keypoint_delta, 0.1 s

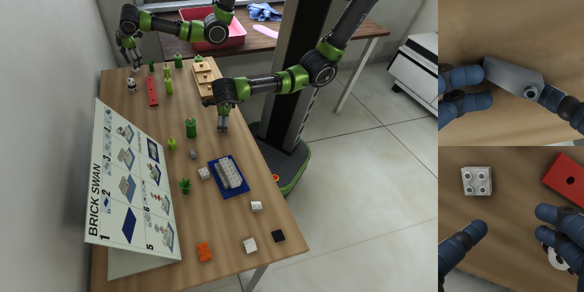R -395 632 1045, 0 100 0, 79 0 -61, 43, tips 0 -31 145, 12 30 147, -12 30 147. L 34 712 719, 0 100 0, 11 0 99, 36, tips 0 27 128, 12 -30 131, -12 -22 128. Base. Camera 1464, 2 76 65, 100 -2 0

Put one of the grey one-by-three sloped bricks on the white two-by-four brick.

R500500500496500503503500497t500500500m500500500 L500495500498499484501499516t500493498i500510497m500501500 B500500500
